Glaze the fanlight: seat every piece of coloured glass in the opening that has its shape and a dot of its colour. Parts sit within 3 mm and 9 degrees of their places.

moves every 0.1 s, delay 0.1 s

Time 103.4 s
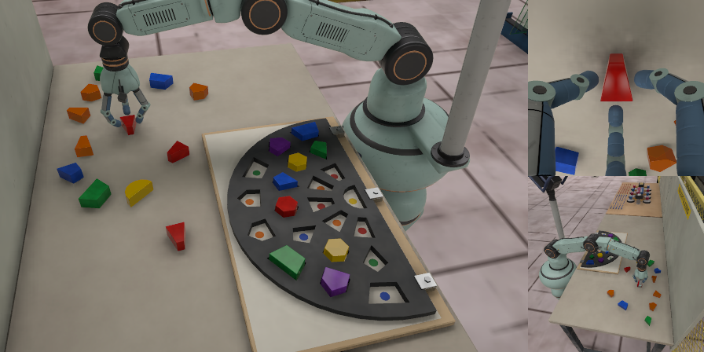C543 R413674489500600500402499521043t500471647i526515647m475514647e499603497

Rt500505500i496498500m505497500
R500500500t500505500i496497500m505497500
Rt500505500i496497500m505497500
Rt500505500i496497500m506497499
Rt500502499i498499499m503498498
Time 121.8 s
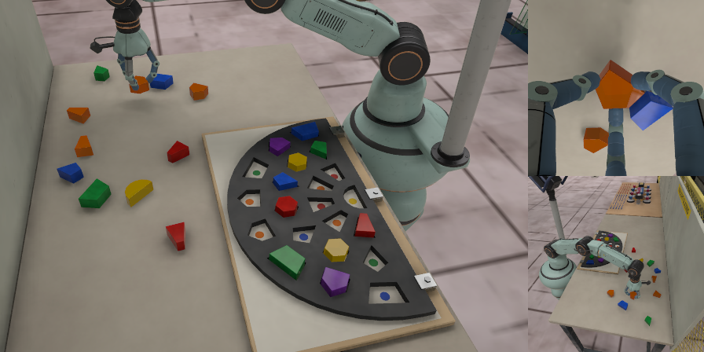C543 R415667522499600500507500600039t500473646i523513646m476514646e501598513

R504497495500496499500
R508495488500490500500
R514494479500482500500
R520494471500475500500
R525494462500468500500
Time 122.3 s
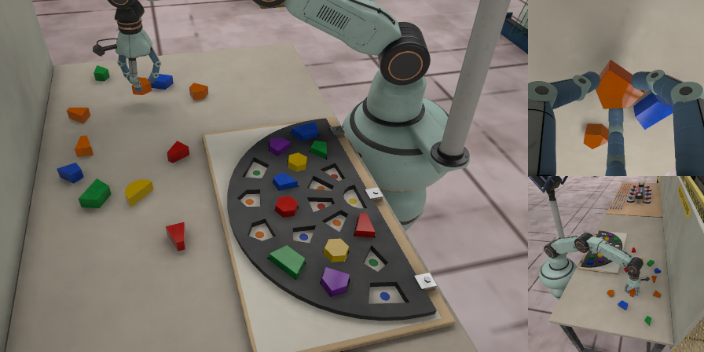C543 R418665517500600500492500600039t500473646i523513646m476514646e504592510

R529494458500464500500
R530495456500463500500
R530495456500462500500
R530496456500462499500
R529496456500462499500
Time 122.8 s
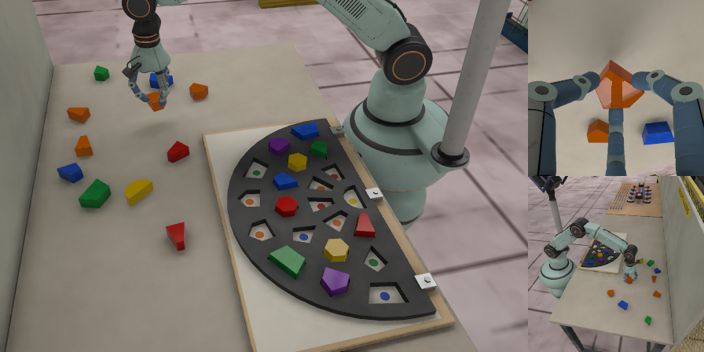C543 R434663494499600500432499573039t500473646i523513646m476514646e516574500

R529497456500462500500
R530497457500462500500
R530497456500462499500
R529498456500462499500
R529498456500462499500
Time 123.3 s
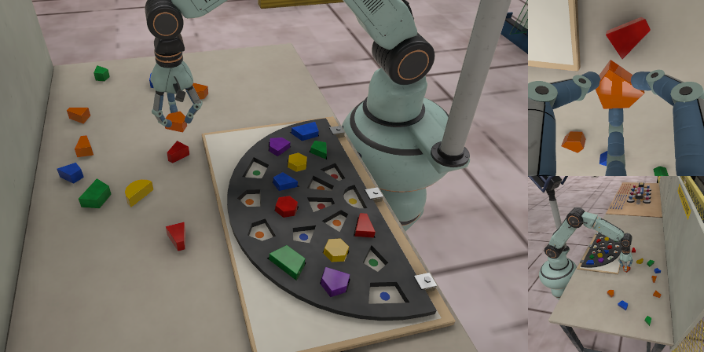C543 R450661470499600501400499509039t500473646i523513646m476514646e527565490

R530498456500462499500
R530499457499463499500
R530500456499462499500
R530499456500462500500
R530499456500462500500
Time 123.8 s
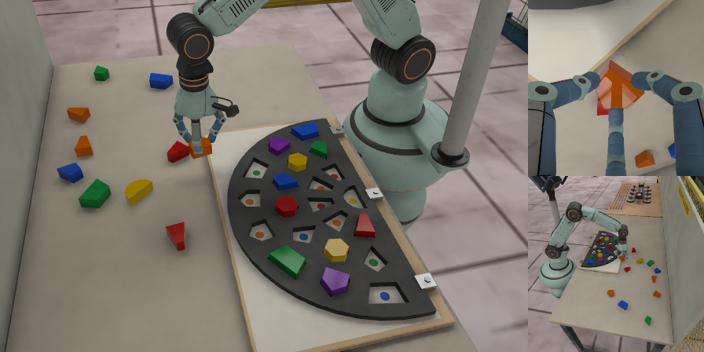C543 R467661446500600501420500440039t500473646i523513646m476514646e536561481

R530500456500462499500
R529501457500462499500
R529501456499462499500
R530502456499462499500
R530502457500462499500
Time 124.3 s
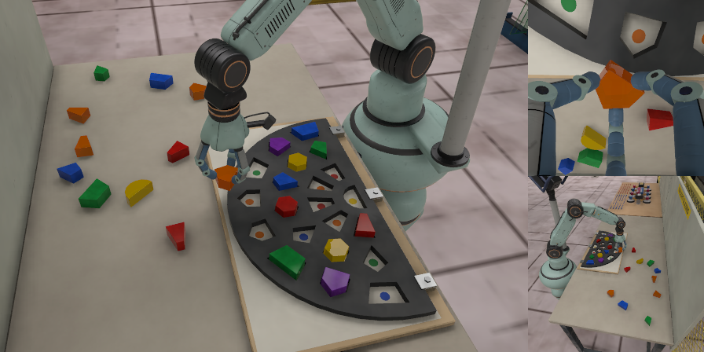C543 R483661422499600501481501402039t500473646i523513646m476514646e542560472

R529502457500463499500
R526503462500467499500
R521504470499474500500
R514504480499483500500
R508504489500490500500
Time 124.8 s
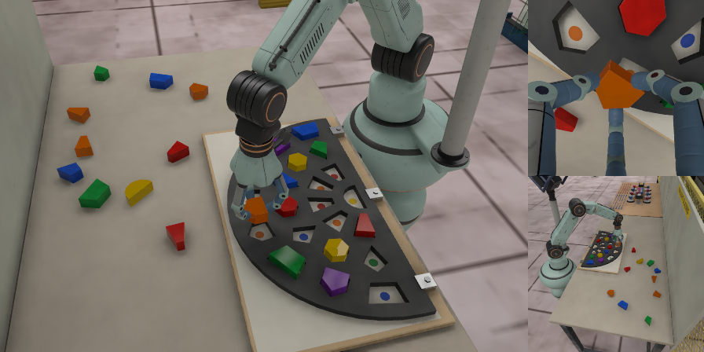C543 R498663401500600501543501410039t500473646i523513646m476514646e546563462

R503506495500495500500
R500508499
R500506500
hold
hold
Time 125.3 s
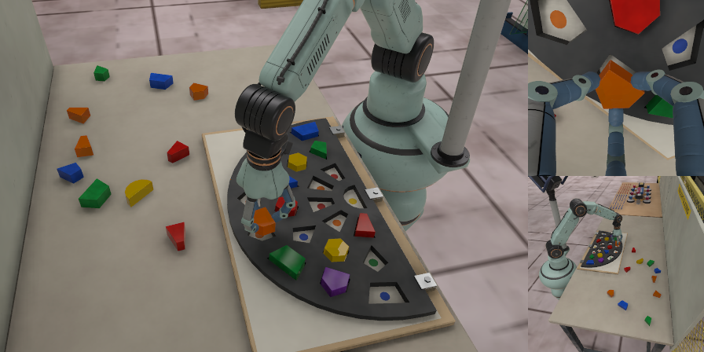C543 R500666397500600501552501414039t500473646i523513646m476514646e546565459

R499503501499500499500
R499506501498500499500
R499507501
R500506500
R500509500
